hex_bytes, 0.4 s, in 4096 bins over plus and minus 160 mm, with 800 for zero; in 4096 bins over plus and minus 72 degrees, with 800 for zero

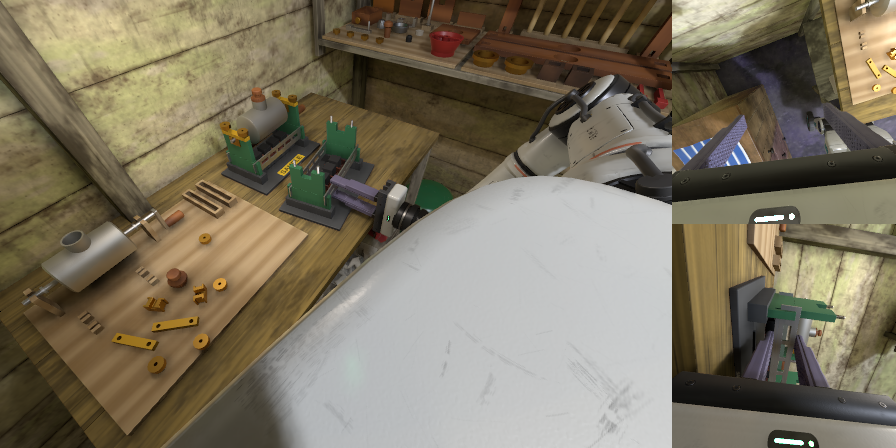R 2 465 506, -84 1 54, 0 -100 1, 34. L -561 233 -88, 0 100 0, 69 0 72, 128. Base. Head -46 50. Camera 528, 0 77 64, 100 0 0

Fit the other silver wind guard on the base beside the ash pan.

8007A0801800800800D17800800800800800800000800800800800800
